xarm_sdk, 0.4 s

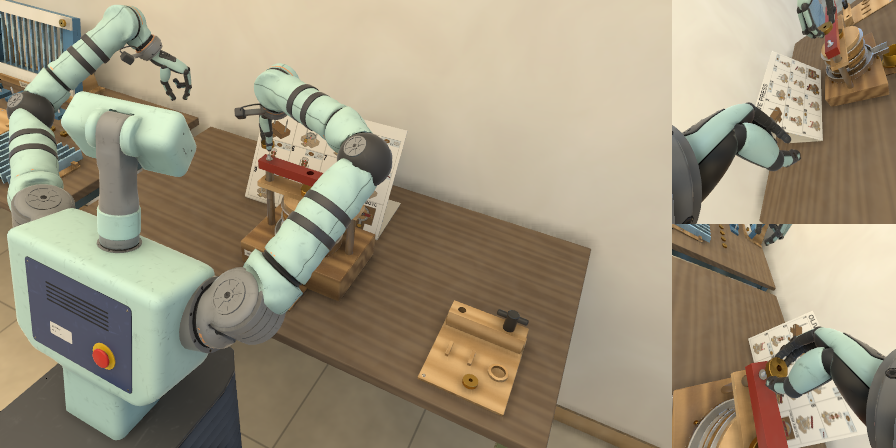R 544 17 1092, -1 -1 -100, 76 64 -1, 24, tips 13 22 104, 20 58 105, 5 58 105. L 579 304 1118, -1 0 -100, -65 76 1, 6, tips 13 -26 104, 13 -53 105, 6 -36 62. Base. Camera -354 -600 1720, 71 34 -62, 47 -88 5
right.set_servo_cartesian([543.9, 17.1, 1091.9, -179.2, 0.0, 130.1])
right.set_gripper_position(250)
right.move_thumb(13.2, 21.8, 104.0)
right.move_index(20.0, 58.5, 105.3)
right.move_middle(5.4, 57.8, 104.6)
left.set_servo_cartesian([579.5, 304.2, 1118.1, 179.6, -0.3, -139.5])
left.set_gripper_position(67)
left.move_thumb(13.2, -25.7, 104.3)
left.move_index(12.7, -53.0, 105.3)
left.move_middle(5.7, -36.4, 62.4)
base.move(0.0, 0.0, 0.0)

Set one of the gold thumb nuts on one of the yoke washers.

right.set_servo_cartesian([548.1, 21.5, 1087.2, -179.8, 0.0, 130.1])
right.set_gripper_position(95)
right.move_thumb(14.2, 39.5, 98.9)
right.move_index(18.7, 48.8, 103.1)
right.move_middle(5.2, 49.3, 101.8)
left.set_servo_cartesian([579.1, 303.0, 1118.7, 179.6, -0.3, -139.5])
left.set_gripper_position(72)
left.move_thumb(13.2, -25.6, 104.3)
left.move_index(12.6, -53.0, 105.2)
left.move_middle(5.6, -36.3, 62.4)
base.move(-0.1, 0.1, 0.0)
